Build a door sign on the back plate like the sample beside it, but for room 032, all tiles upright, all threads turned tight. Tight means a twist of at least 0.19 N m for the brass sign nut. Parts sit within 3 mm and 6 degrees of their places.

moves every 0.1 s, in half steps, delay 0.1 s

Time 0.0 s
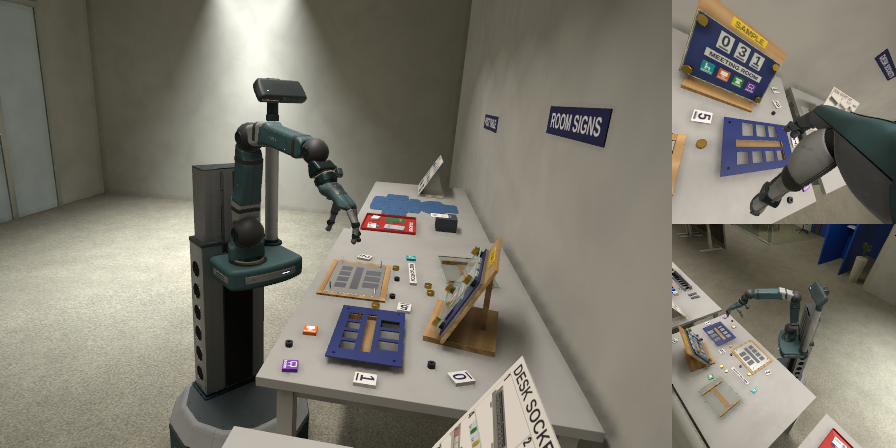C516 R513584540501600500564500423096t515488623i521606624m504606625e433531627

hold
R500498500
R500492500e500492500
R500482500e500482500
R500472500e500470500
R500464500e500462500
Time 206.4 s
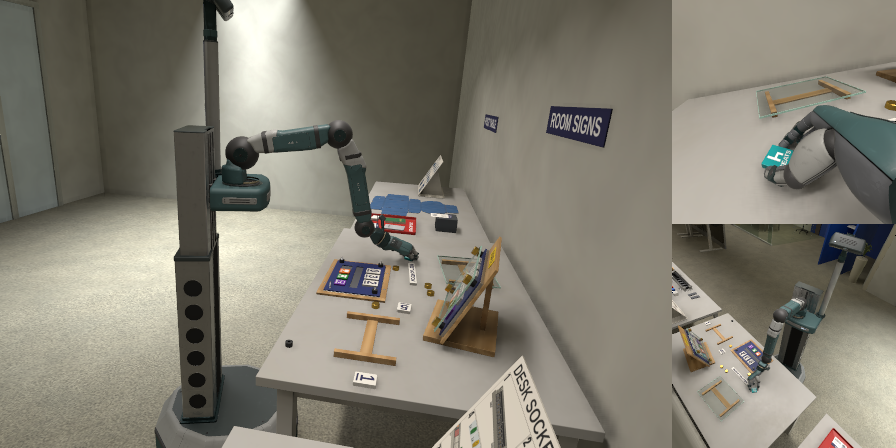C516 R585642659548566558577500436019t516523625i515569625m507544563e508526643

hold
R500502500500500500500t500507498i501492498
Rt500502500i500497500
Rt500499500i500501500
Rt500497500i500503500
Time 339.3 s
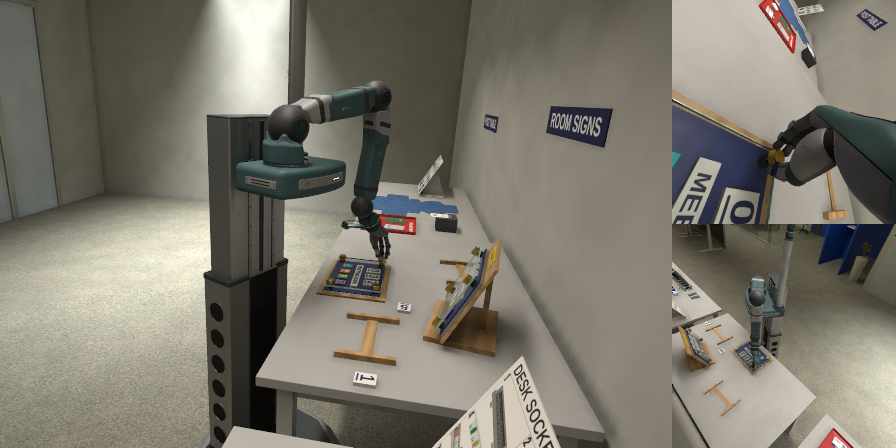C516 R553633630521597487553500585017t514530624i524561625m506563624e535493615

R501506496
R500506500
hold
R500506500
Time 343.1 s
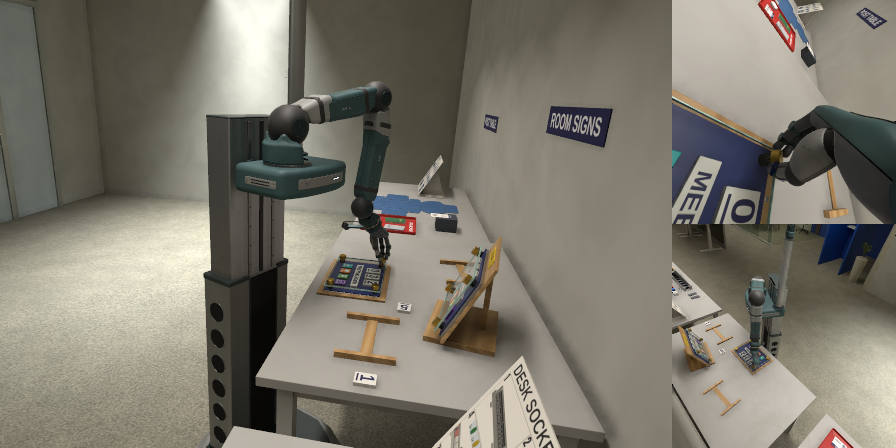C516 R553633629521597487554499584016t515529624i523560625m506561624e536494615

R504500499
R507494497i500495499
R514494492500504500500
R518492489500506500500t502508498i499496499m500498499
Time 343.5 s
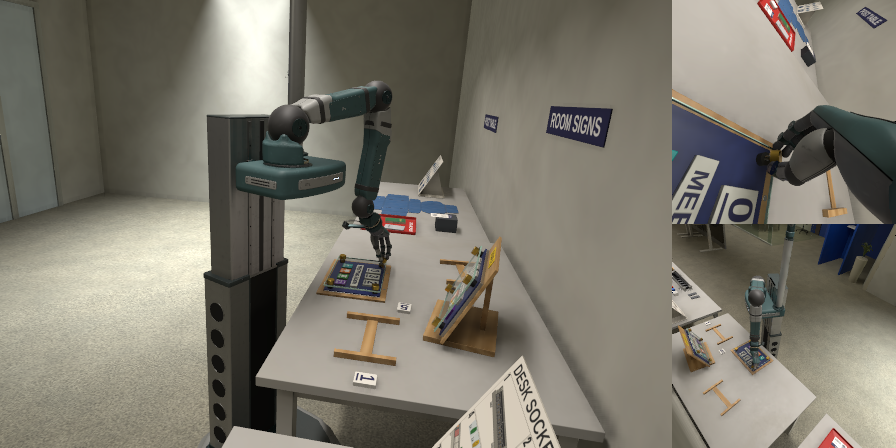C516 R555633629521597487555500584016t515530624i524561626m506562625e536493614

R514494492i499495498
hold
R500500498
hold
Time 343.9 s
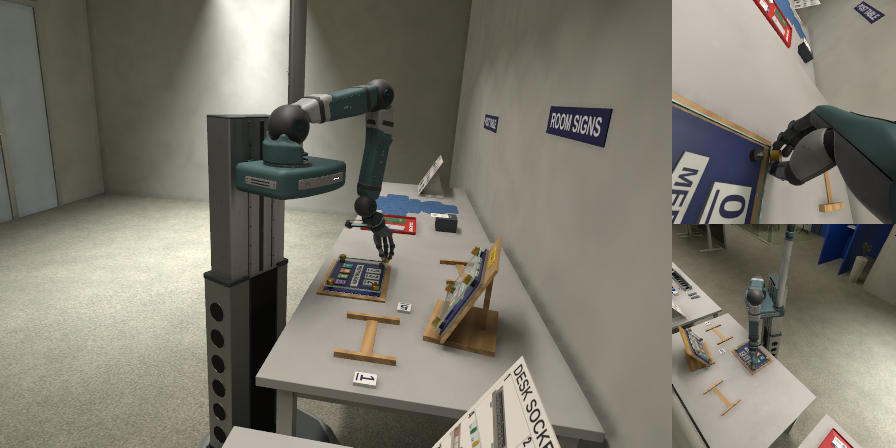C516 R556632628520597486556500583016t516530624i524561625m506562625e537492613

hold
hold
R489504506500498500500
R481508513500494500500
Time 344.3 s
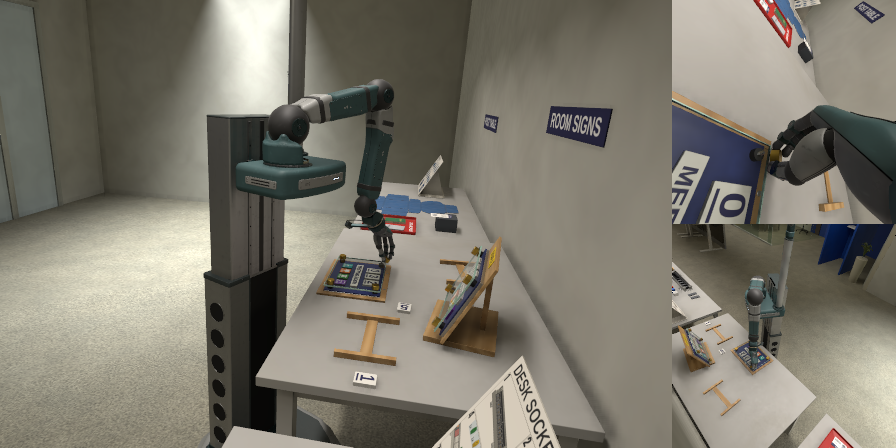C516 R556632628520597487556500583016t516530624i524561625m506562625e537492613

R482510511
R489510506
R494510501
R496512499t501510497i498494498
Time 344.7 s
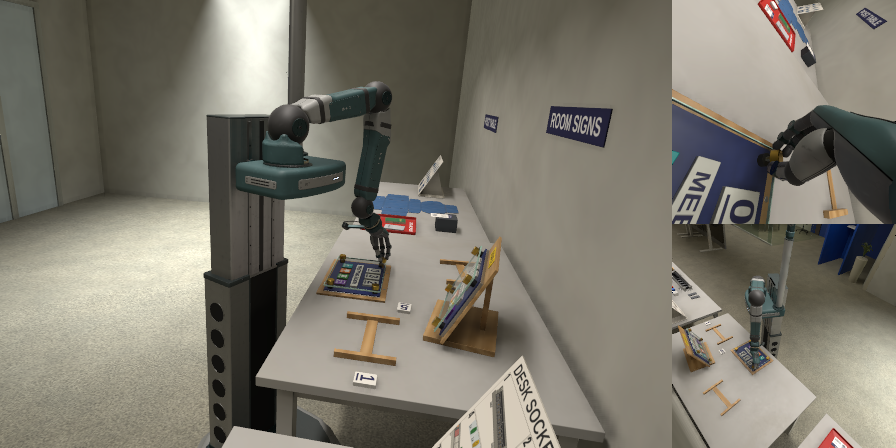C516 R553633630521597487554499584016t515530624i524561625m506562624e536494615

R498510498t502511497m501497499
R501510496t502512497
R502510500
R499510504t501512497m500497500
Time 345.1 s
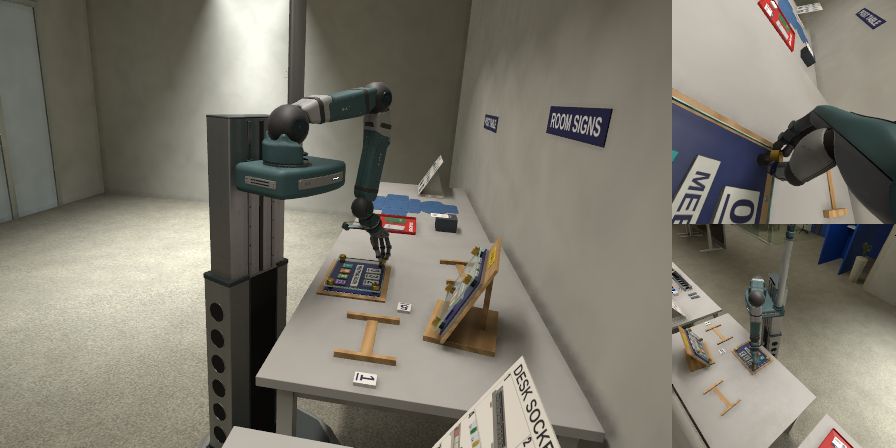C516 R554634629521597487554499584016t516530624i523561625m506561623e536494615

R497510507500498502500
R493510507
R492510500
R491510494
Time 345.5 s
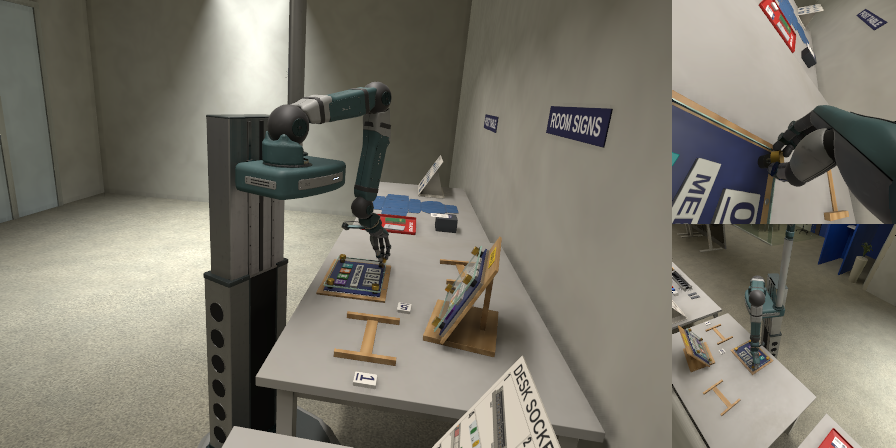C516 R553634630521597487553499585016t513530624i523560625m506562623e536494615

R495510493
R498510491500502502500
R499510496
R498512500
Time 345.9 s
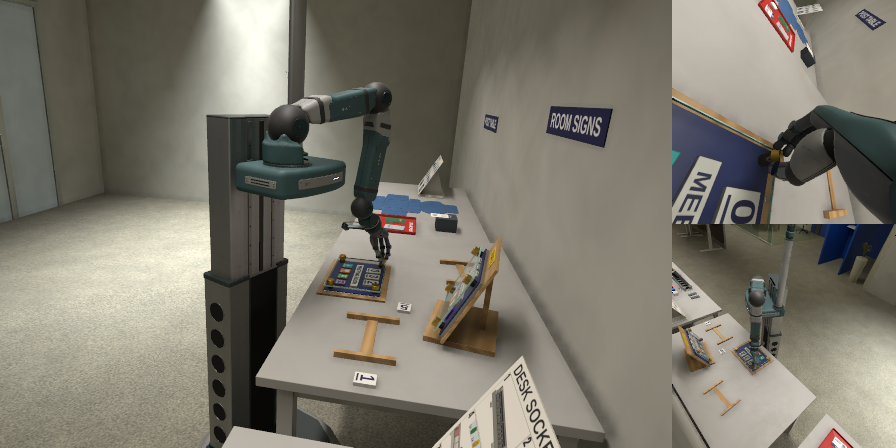C516 R553634630521597488554499584016t514531624i523561625m506562624e536494615

R498514502
hold
hold
R501506496
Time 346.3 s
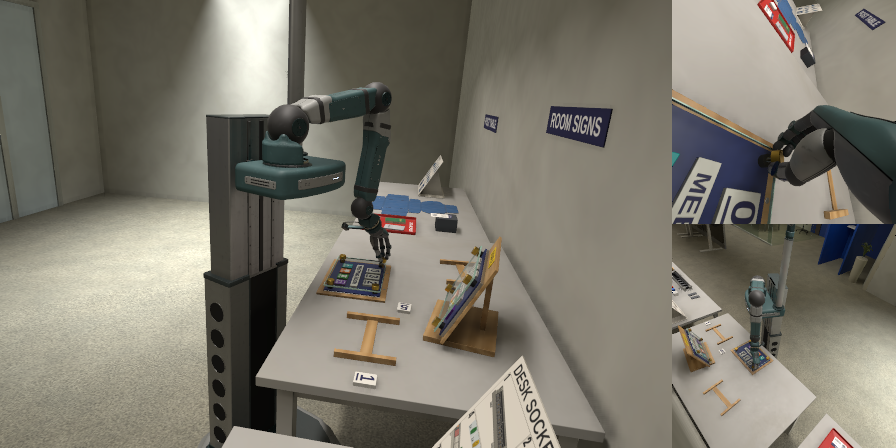C516 R553634630521597488554499584016t514530624i523560625m506562623e536494615

R505502495498502502500
R512500490500504502500
R515500487500506502500
R512500490
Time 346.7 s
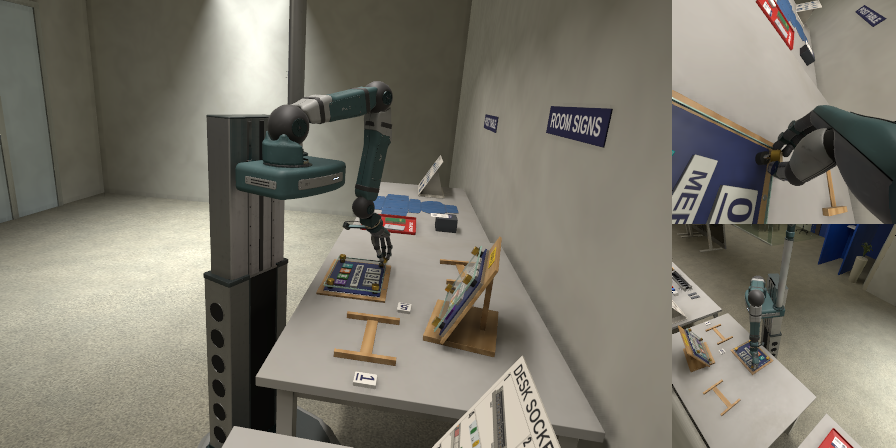C516 R555633628520597487556500583016t515531624i523561625m506562624e537493613

Rt501511497m500495498
Rt500506498i500495499m500496499
hold
R502498498500500498500
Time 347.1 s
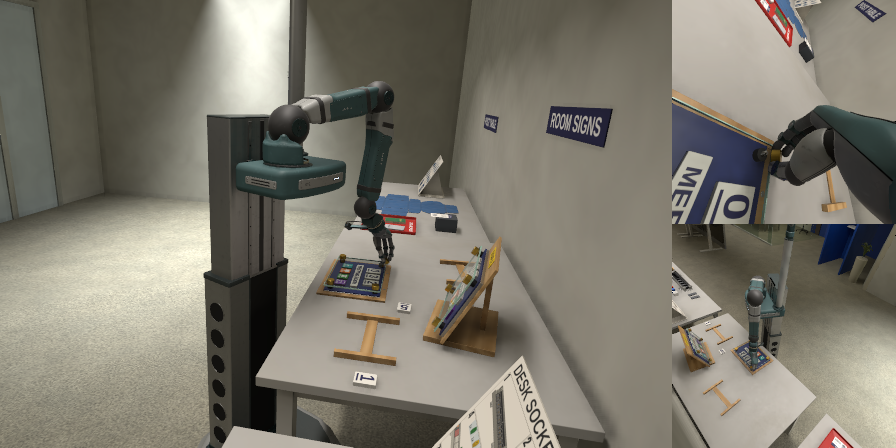C516 R556633628520597486556500583016t514530624i524561625m506562625e537493613

R513494498500496492500
R527494499499492485500
R547502497497486473500
R567516492493482462500
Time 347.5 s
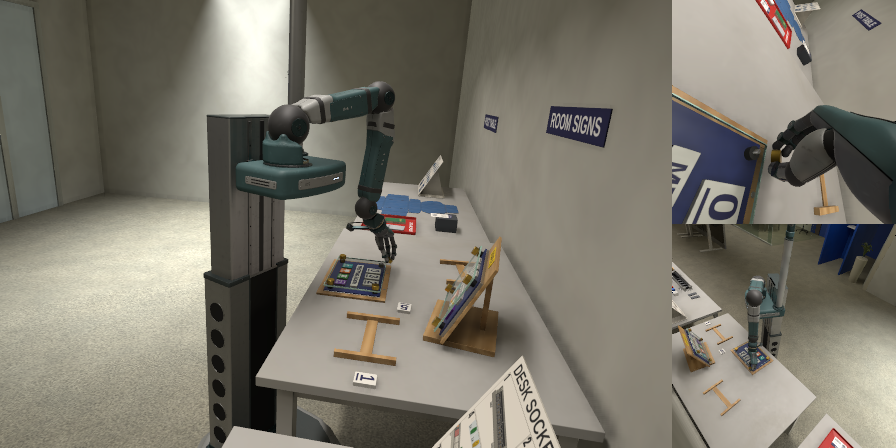C516 R562633628531594487551495586016t514530624i524560625m506562625e539495612

R574522488492482458500t502509498m500496498
R568522487491484460500
R547524491493490470500t502510498i499495499
R527526495495494483500t502511498m500495498
